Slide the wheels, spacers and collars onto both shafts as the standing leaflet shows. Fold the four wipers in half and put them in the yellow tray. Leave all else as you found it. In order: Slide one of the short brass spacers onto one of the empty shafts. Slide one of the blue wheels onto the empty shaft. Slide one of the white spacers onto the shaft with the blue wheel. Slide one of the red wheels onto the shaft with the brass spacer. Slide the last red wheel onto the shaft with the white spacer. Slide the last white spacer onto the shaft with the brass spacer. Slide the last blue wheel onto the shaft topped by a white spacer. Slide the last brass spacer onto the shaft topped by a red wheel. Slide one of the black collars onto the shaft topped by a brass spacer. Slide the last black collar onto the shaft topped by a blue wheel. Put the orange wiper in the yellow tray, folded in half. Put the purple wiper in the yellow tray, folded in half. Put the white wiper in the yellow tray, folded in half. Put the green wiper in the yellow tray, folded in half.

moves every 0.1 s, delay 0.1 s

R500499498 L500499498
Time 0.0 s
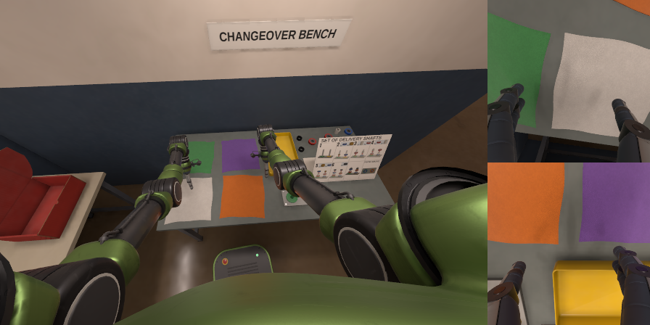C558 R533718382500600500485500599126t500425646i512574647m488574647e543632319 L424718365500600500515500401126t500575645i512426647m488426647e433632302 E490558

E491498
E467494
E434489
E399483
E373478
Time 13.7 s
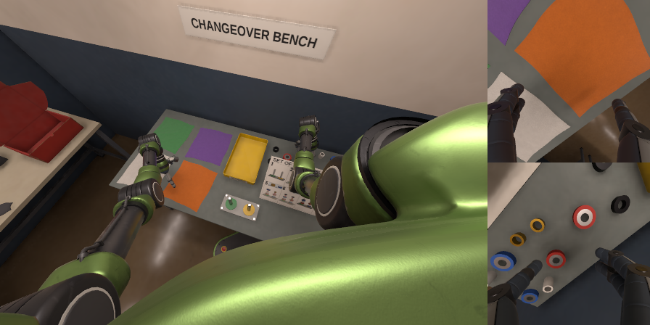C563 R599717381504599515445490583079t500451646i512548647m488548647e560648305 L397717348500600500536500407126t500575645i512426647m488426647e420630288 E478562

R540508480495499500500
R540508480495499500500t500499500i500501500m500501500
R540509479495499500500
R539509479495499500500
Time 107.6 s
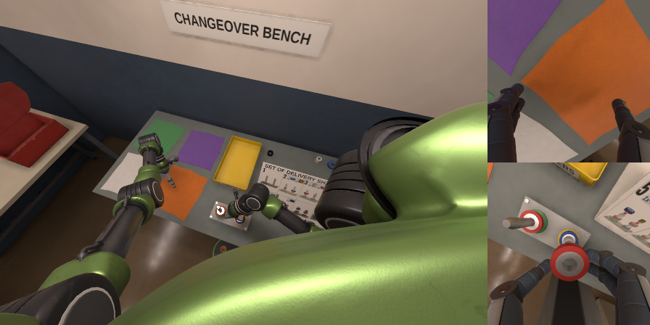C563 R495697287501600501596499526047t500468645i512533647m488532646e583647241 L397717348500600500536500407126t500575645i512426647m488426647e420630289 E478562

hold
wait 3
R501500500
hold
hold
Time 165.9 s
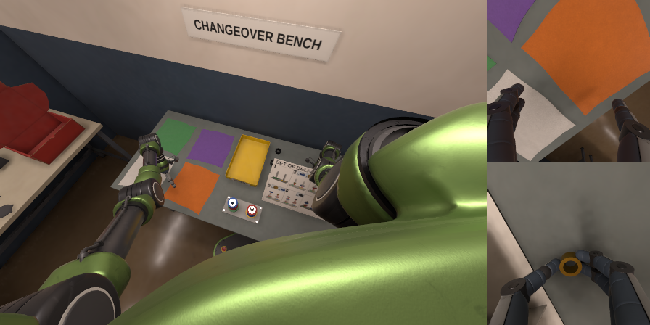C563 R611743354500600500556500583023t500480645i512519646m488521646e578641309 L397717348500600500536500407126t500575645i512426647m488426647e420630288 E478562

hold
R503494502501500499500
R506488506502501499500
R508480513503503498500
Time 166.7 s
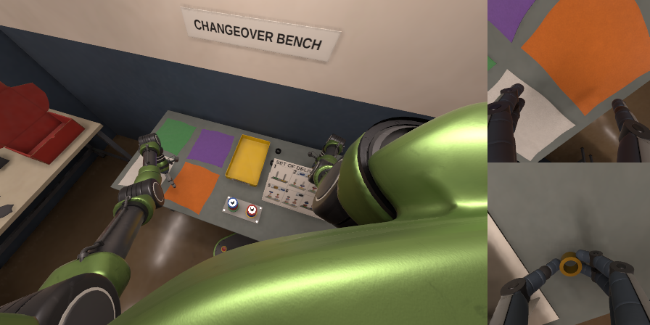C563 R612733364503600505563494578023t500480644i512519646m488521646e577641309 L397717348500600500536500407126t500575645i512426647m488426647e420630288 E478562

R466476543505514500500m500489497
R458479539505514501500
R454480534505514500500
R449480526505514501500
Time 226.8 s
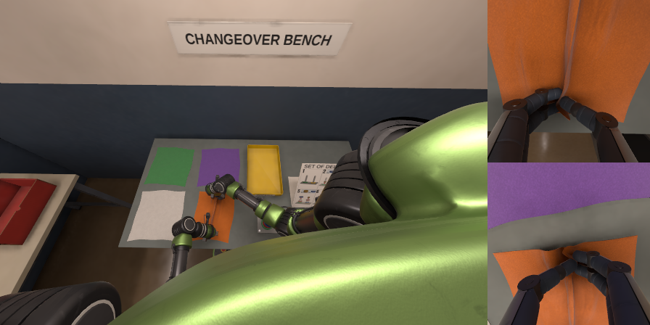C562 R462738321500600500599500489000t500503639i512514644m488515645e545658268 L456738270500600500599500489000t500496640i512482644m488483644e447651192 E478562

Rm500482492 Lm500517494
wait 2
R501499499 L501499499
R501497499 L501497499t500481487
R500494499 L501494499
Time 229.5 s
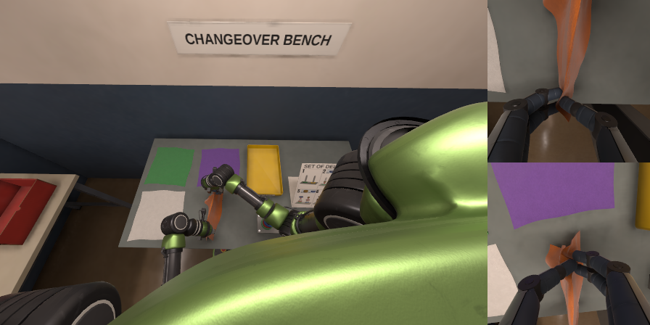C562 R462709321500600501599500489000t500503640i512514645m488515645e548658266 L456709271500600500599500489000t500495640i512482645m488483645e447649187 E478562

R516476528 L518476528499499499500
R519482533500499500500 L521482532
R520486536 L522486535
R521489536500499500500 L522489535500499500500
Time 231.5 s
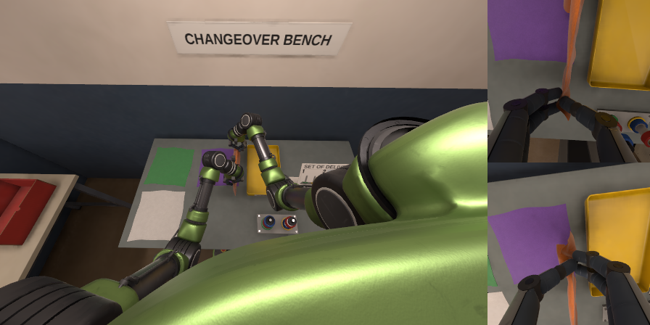C563 R494697381500600500600500495000t500503640i512514645m488515645e537651299 L492697330500600499600500495000t500495640i512482645m488483645e451654250 E478562

R510498522501499500500 L511499521501499500500
R507498515 L508499515
R503498508 L504499508
R501499503 L502499503
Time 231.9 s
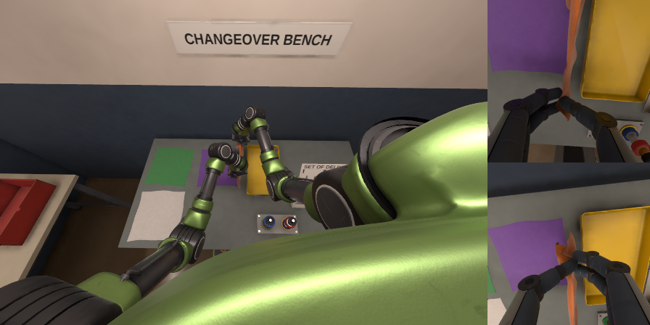C563 R498697388500600500600500496000t500503640i512514645m488515645e537649303 L496697337499600499600501496000t500495640i512482645m488483645e453652256 E478562

hold
hold
hold
hold
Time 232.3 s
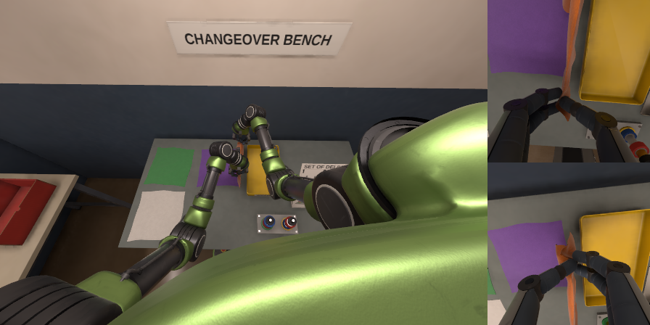C563 R498697389500600500600500496000t500503640i512514645m488515645e537649304 L496697338500600500600500496000t500495640i512482645m488483645e453652257 E478562

hold
L499499498
R499499498 L499499497
hold
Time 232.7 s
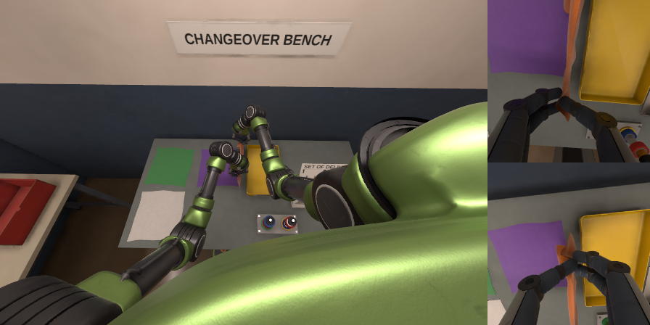C563 R498697389500600500600500496000t500503640i512514645m488515645e537649304 L496697338500600500600500496000t500495640i512482645m488483645e453652257 E478562

hold
hold
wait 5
R503499499 L503499498
R508499498 L507500498
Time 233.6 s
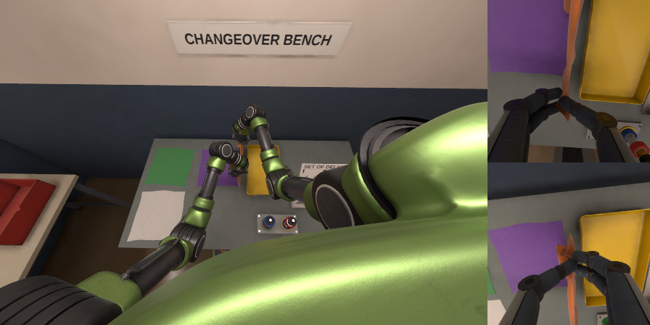C563 R498697389500600500600500496000t500503640i512514645m488515645e537649304 L496697338500600500600500496000t500495640i512482645m488483645e453652256 E478562

R514500498 L514501498
R518501498 L518502498
R520503499500499500500 L521503498
R521505499 L521505498
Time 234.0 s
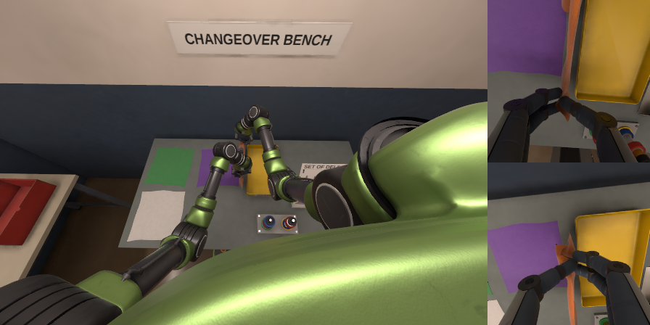C563 R504698389500600501600500496000t500503640i512514645m488515645e539650303 L501698338500600500600500496000t500495640i512482645m488483645e455652257 E478562

R519508498 L520508498
R517511498 L517511498
R513514498 L514514498
R511517499 L511517498
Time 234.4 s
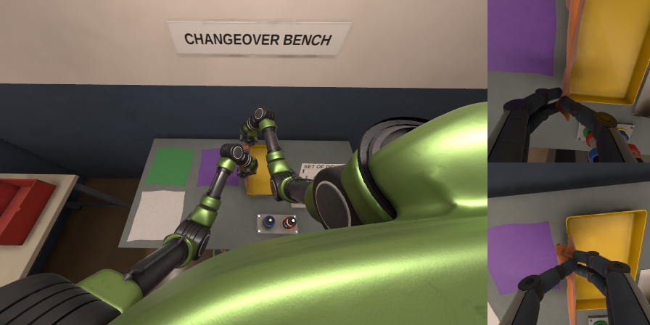C563 R510701388500600500600500497000t500503640i512514645m488515645e541650302 L508701337499600500600501496000t500495640i512482645m488483645e457651258 E478562

R510518499 L509518499
R510518499 L510518499500500499500
R512517499500500498500 L512517498500499498500
R514515498500500497500 L514516498500499497500
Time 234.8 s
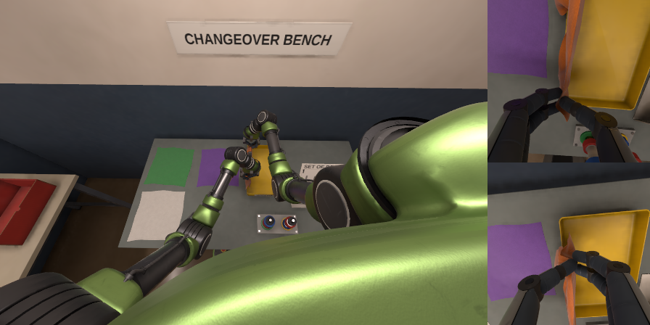C563 R513708388500600500600500497000t500503640i512514645m488515645e542650301 L511708337500600499600500496000t500495640i512482645m488483645e458650259 E478562

R516514498500500496500 L515514498501500496500
R516513498 L516513498501500496500
R517512499500500497500 L517512498501500496500
R517511498500500497500 L518511498500500497500
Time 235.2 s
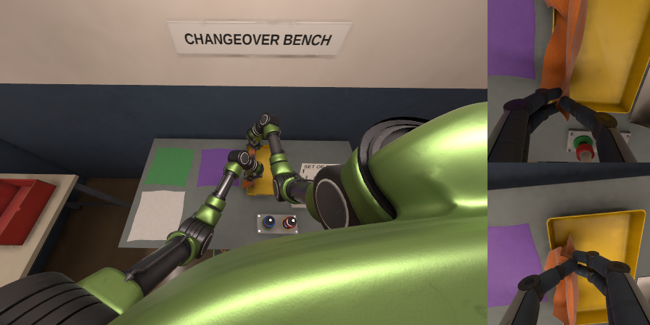C563 R519713388504600500600496497000t500503640i512514645m488515645e543651301 L517713337504600500600496497000t500495640i512482645m488483645e460650260 E478562

R518511499500500496500 L518511498500500497500
R518511499500500496500 L517512498500500497500
R517512499500500496500 L516513498500500496500
R516512498501500496500 L517513498500500496500
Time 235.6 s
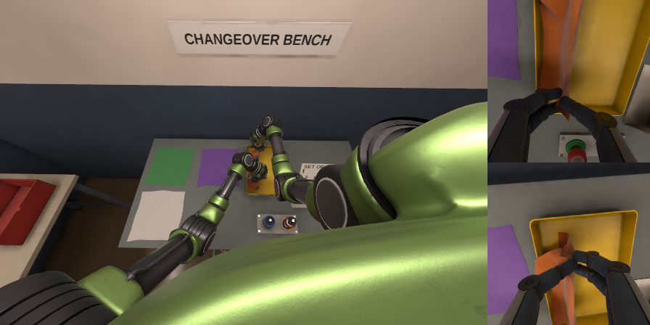C563 R525717388508600499600492497000t500503640i512514645m488515645e544650301 L523717337507600499600492497000t500495640i512482645m488483645e462649262 E478562

R516513498501500496500 L517513498500500496500
R516513498500500496500 L516513498501500496500
R516513499500500497500 L516513498501500496500
R516513499500500497500 L516513499501500496500
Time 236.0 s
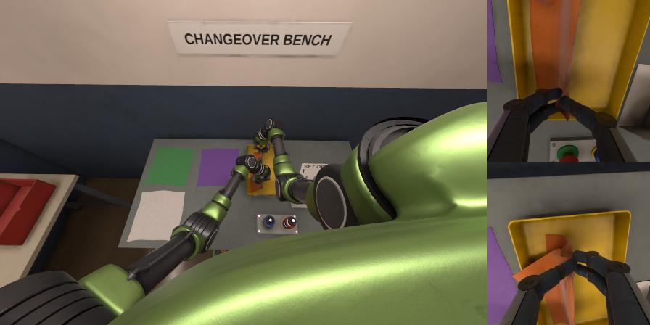C563 R531722388512599500599488497000t500503640i512514645m488515645e545650302 L529722337512599499599488497000t500495640i512482645m488483645e464647264 E478562

R516514499500500496500 L516513499500500496500
R516513499500500496500 L516514498500500496500
R516513499500500496500 L515514498
R516513498501500497500 L515514498500500497500
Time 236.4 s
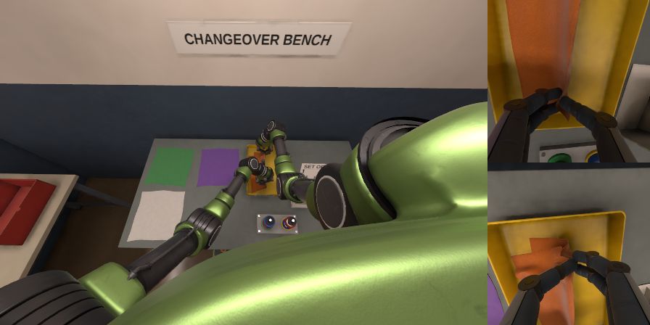C563 R537727387516599499599484497000t500503640i512514645m488515645e546650302 L535727336516599499599484496000t500495640i512482645m488483645e467645267 E478562

R515514498501500497500 L515514498500500497500
R515514498501500497500 L515513498500500497500
R514512499 L514512498500500497500
R512510499500500498500 L512510499
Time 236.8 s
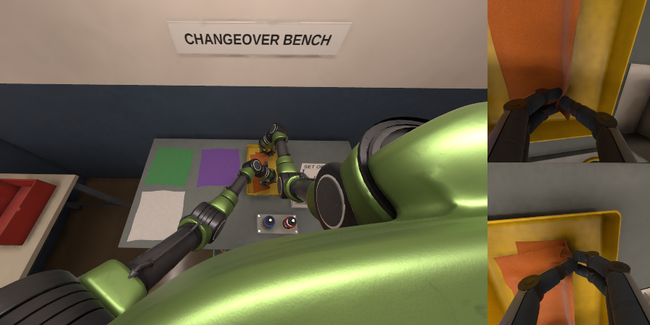C563 R542732387519598500598481497000t500503640i512514645m488515645e547650303 L540732336519598499598481496000t500495640i512482645m488483645e471641272 E478562

R509508499 L509508499
R506506498 L506506498501500499500
R503503499500500499500
hold
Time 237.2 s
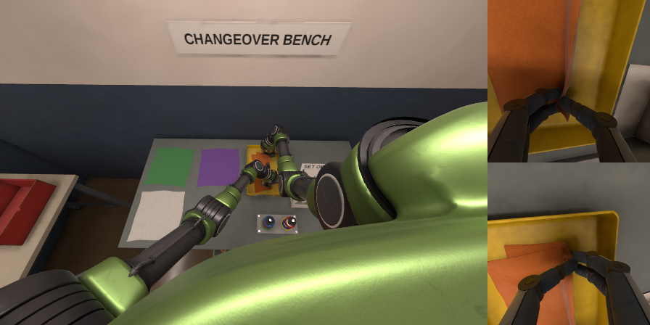C563 R544734387520598500598480497000t500503640i512514645m488515645e547649304 L542734336520598499598480496000t500495640i512482645m488483645e474638274 E478562

hold
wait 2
R500499499t500514491i500485493m500483493 Lt500485490i500517494m500516494
Rt500499499i500494497m500492497 Lt500501499i500509498m500508498
Rt500481505i500504501m500502501 Lt500520504i500500501m500499501
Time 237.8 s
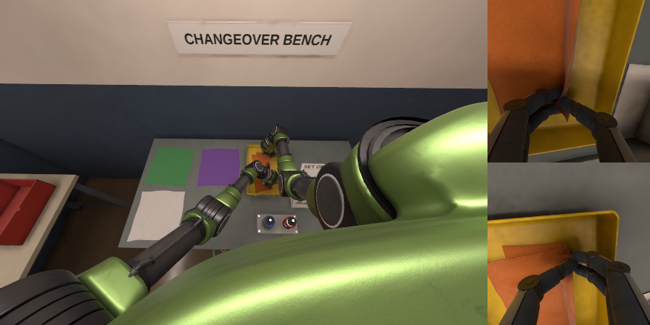C563 R545734387521598499598479497000t500503640i512514645m488515645e547649304 L543734336521598500598479496000t500495640i512483645m488483645e474638275 E478562

Rt500475506i500507502m500506502 Lt500526505i500496502m500496502
Rt500473506i500509502m500509502 Lt500528505i500494502m500493502
Rt500486502i500506501m500506501 Lt500515502m500495501
Rt500496500 Lt500505500
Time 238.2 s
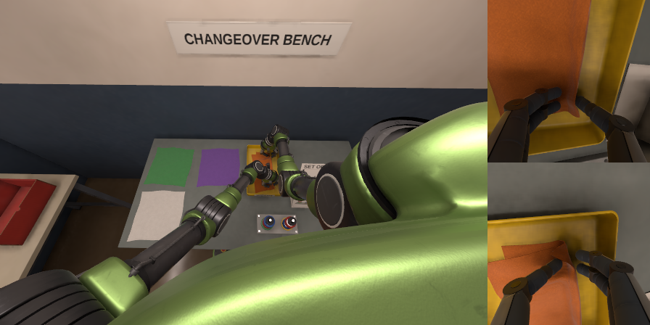C563 R545734387521598500598479497027t500477646i512521646m488521647e548649304 L543734336521598499598479496027t500523646i512480647m488479646e474638275 E478562

Rt500501500 Lt500499500
R500498499 L500498499
R500496499 L500496499
R501493499 L501493499
R502491498 L502491498
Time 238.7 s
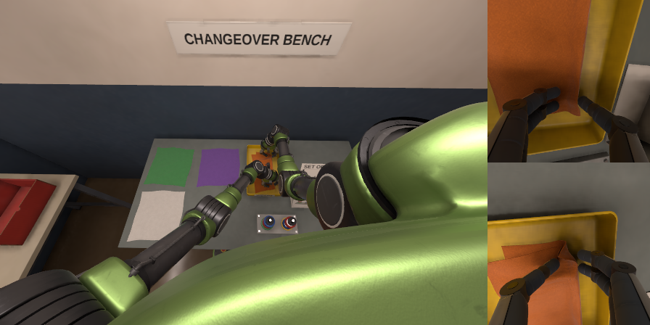C563 R545734387521598500598479497026t500478646i512521646m488521646e548649304 L543734336521598500598479496026t500522646i512479647m488479646e474638274 E478562

R504489498 L503489498
R504487498 L503487498
R503484498 L502484498
R500481498 L500481498
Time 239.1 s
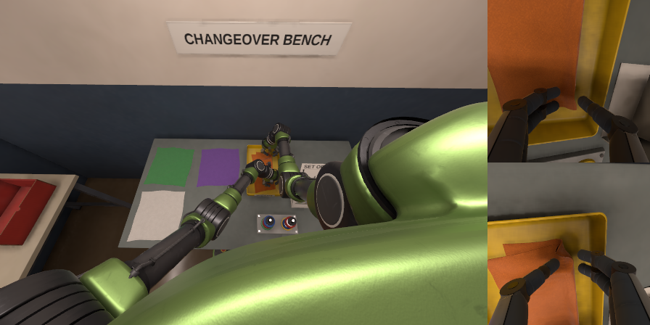C563 R546730387521598500598479497026t500478646i512521646m488521646e548650303 L544730336521598500598479496026t500522646i512479647m488479646e473640272 E478562

R496479499 L496480498
R492478499 L492479499
R488480499 L488480499
R486482499 L486482499
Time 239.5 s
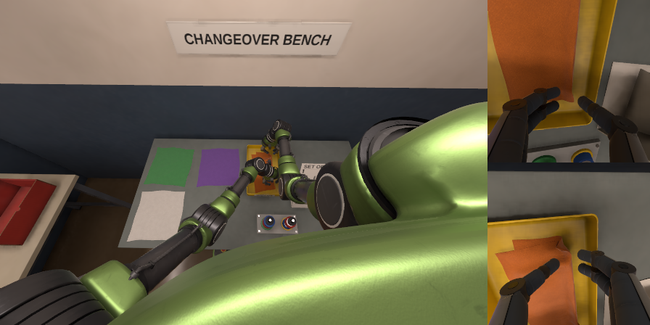C563 R544723387521598500598479497026t500478646i512521646m488521646e547651301 L542723336521598500598479496026t500522646i512479647m488479646e469644268 E478562

R487486499 L487486499
R490491499 L490491499
R494495499 L494495499
hold
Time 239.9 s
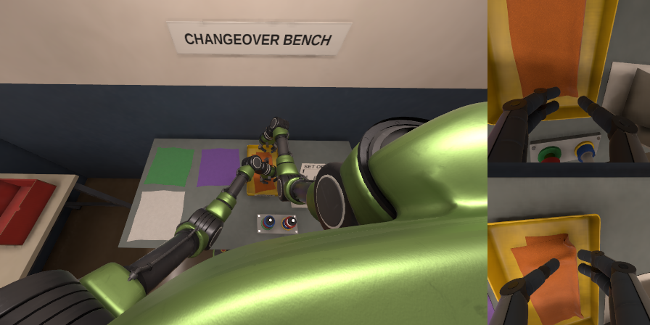C563 R541720387521598500598479497026t500478646i512521646m488521646e546651301 L539720336521598500598479496026t500522646i512479647m488479646e467646265 E478562

hold
L499499499
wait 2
R499499498
Rt500503500i500497500m500497500 L498499498t500501500i500499500
R498500498500500499500t500504499i500498500 L492498499
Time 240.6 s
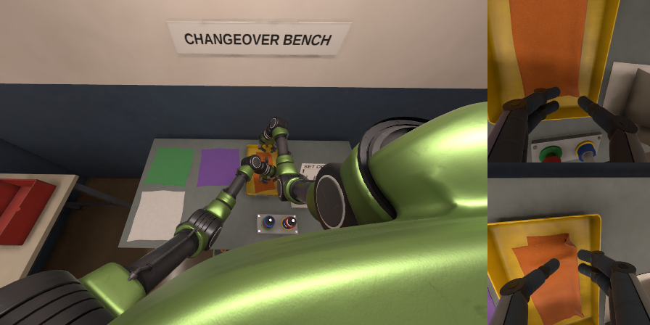C563 R541719387521598499598479497026t500478646i512521646m488521646e546651301 L539719336521598500598479496026t500522646i512479647m488479646e467646265 E478562

R497501497500500498500t500511496i500493498m500492498 L484497500500500501500t500503500i500497500m500497500
R497505496t500505500i500496500m500495500 L470495502500499502500
R498508495500500497500i500497501 L457493503500499503500t500504500i500496500m500496500
R498512494500500496500t500500502i500498501m500498501 L445493504500499504500i500496500m500496500
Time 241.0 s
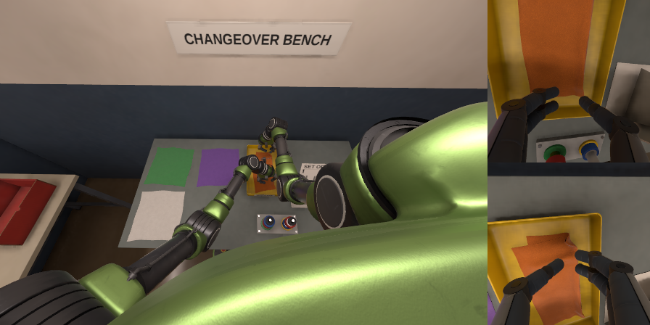C563 R540720387522597499597478497013t500486643i512516645m488515645e546651301 L534719337520598500598480496031t500524646i512477647m488477646e464647264 E478562

R497514493500500495500t500503501i500497501m500496501 L439493505500500505500t500503500i500496500m500496500
R498517493500500494500t500504500i500495500m500496500 L435495505499500506500t500504500i500496500m500495500
R498518493500500494500t500505500m500495500 L434496506499499506500i500497500
R499517493501500495500t500505500i500495500m500494500 L434498506500499506500t500505500i500495500m500495500
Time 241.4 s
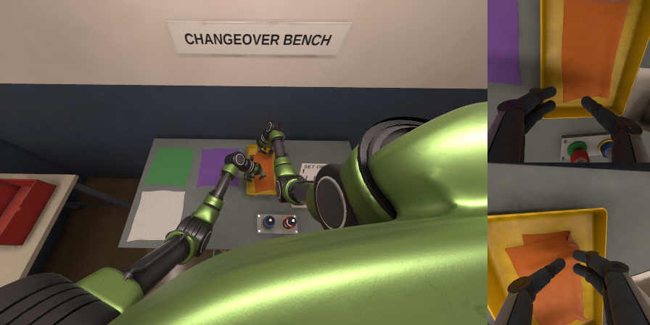C563 R540726385528596499596472497007t500488645i512513647m488512647e545651300 L512717339514599500599486497040t500529646i512472647m488472646e455651260 E478562

R498516494501500496500t500505500i500495500 L434500506500499506500m500497500
R499514495500500497500t500505500i500495500m500495500 L434502505500500506500t500506500i500494500m500495500
R498512496500500497500i500495500m500496500 L434503505500500506500
R499509497t500503499i500497499m500497499 L438505505500499506500
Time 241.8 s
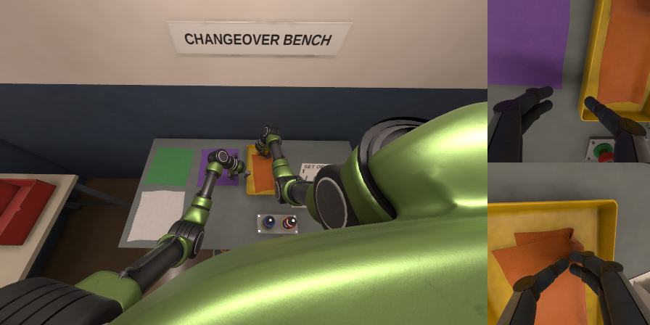C563 R540731384533595499594467497000t500493645i512508647m488507647e544651300 L493717342509600500600491498048t500533646i512468647m488468646e451652259 E478562

R499508497t500512494i500490496m500489495 L443506504500499505500
R500505498t500521488i500484492m500483491 L452506503500499505500
R500504498t500524485i500481490m500480489 L459505503500500504500
R500502499 L470504502500500503500
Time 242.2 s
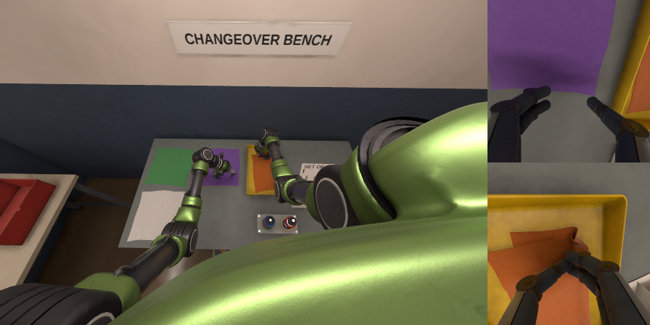C563 R540734383534594499594466497000t500498643i512503645m488503646e544651300 L471719344502600500600498499054t500536646i512465647m488466646e446652259 E478562

Rt500523484i500481489m500479488 L479502501500500502500
L489501500
L495500499
Rt500520486
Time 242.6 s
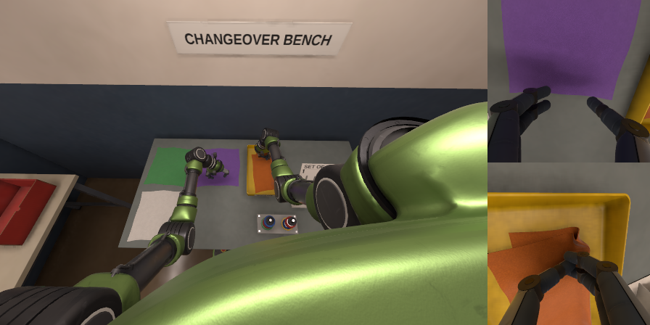C563 R540735383534594499594466497000t500501642i512501644m488500645e544651300 L464720345500600500600500499054t500536646i512465647m488466646e444652260 E478562

Rm500482489
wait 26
R499501499
R498502499
R498503499
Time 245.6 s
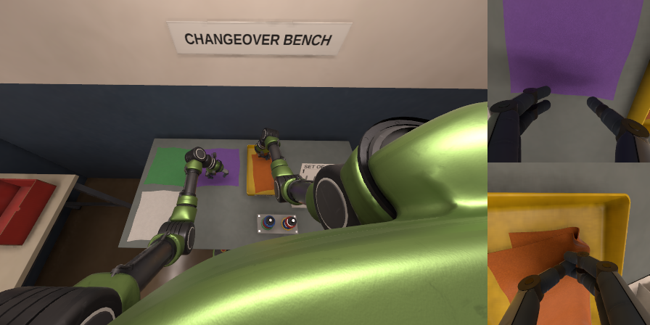C563 R540735383534594499594466497000t500501642i512501644m488500644e544651301 L464720345500600500600500499054t500536646i512465647m488466646e444652260 E478562

R498502498
R499502498
hold
hold
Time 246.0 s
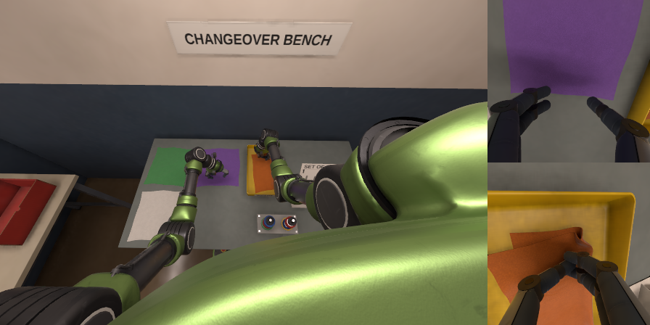C563 R539736383534594499594466497000t500501642i512501644m488500644e544651301 L464720345500600500600500499054t500536646i512465647m488466646e444652260 E478562

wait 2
R500500499
hold
R502500500
R504500500
R506500500
R507500500
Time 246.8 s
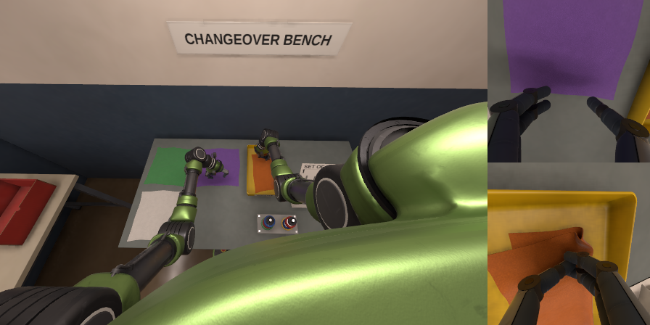C563 R540737383534594499594466497000t500501642i512501644m488500644e544651301 L464720345500600500600500499054t500536646i512465647m488466646e444652260 E478562

R507500500i500483490
R507500500
hold
hold
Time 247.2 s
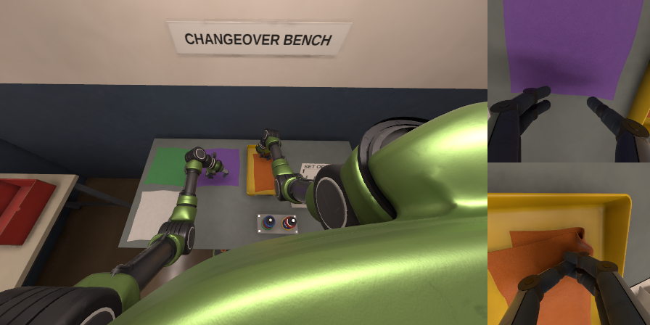C563 R542737384534594499594466497000t500502642i512501644m488499644e545650302 L464720345500600500600500499054t500536646i512465647m488466646e444652260 E478562

Rm500483490
R501499499
hold
hold
hold
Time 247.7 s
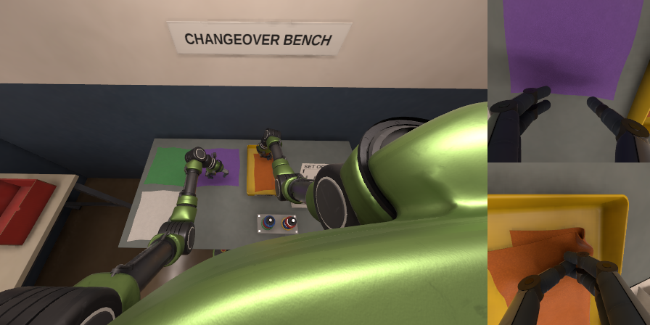C563 R543737384534594499594466497000t500502641i512501644m488499644e545650302 L464720345500600500600500499054t500536646i512465647m488466646e444652260 E478562

hold
R500497499
R499494499
R499492500502501502500t500513492i500489494m500489494
R498490501504501504500t500499499i500499499m500501499
R498492505505502506500t500485503i500511502m500513502
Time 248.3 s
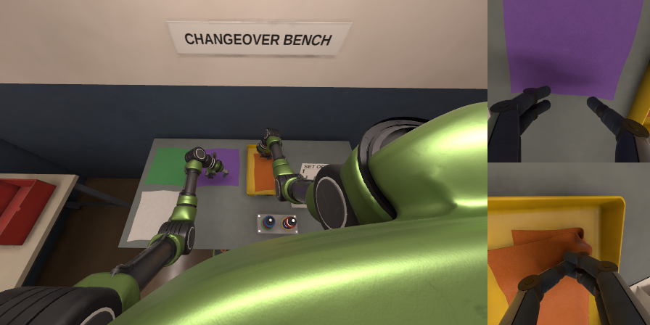C563 R543735384533594500594467496000t500501642i512502644m488500644e545651300 L464720345500600500600500499054t500536646i512465647m488466646e444652260 E478562

R496493509506502507500t500489504i500507502m500509502
R495494512506503506500t500484504i500513502m500514502
R494495513506502506500t500492502i500506501m500507501
R494496513505502506500t500491501i500509501m500509501
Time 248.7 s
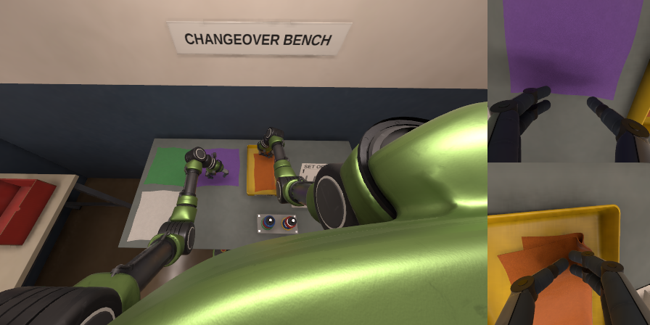C563 R541733387526596505596474491007t500487645i512512646m488511646e546651300 L464720345500600500600500499054t500536646i512465647m488466646e444652260 E478562

R494497513505502506500t500497500i500504500m500504500
R494497513505502506500t500493500i500507500m500507500
R494497512506502506500t500497500i500503500m500503500
R494498510506502507500t500492500i500508500m500508500
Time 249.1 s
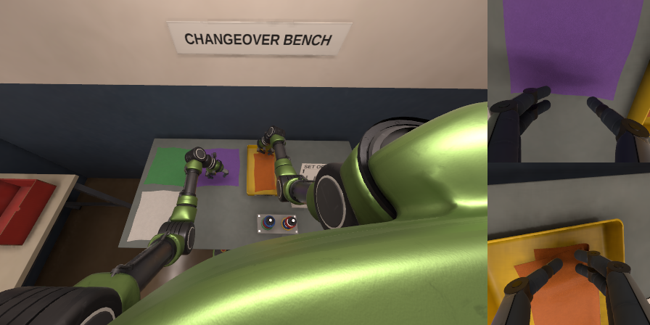C563 R539732392520597510598481488020t500481646i512518647m488518646e546651301 L464720345500600500600500499054t500536646i512465647m488466646e444652260 E478562

R495499508507502507500t500497500i500504500m500504500
R497501505505502506500t500495500i500506500m500506500
R498502502t500497500
R499502500502501502500
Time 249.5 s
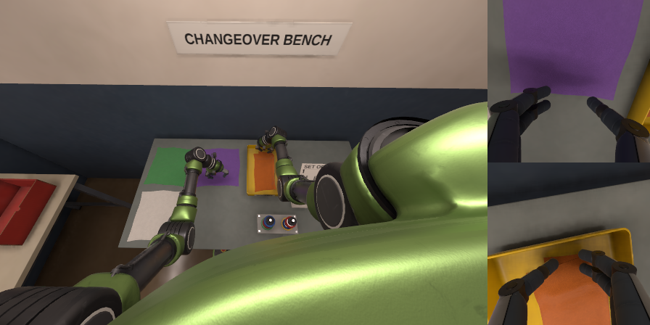C563 R538732396513598516598490485031t500475646i512524647m488524646e547651301 L464720345500600500600500499054t500536646i512465647m488466646e444652260 E478562

Ri500501500
hold
hold
R500501499500500499500
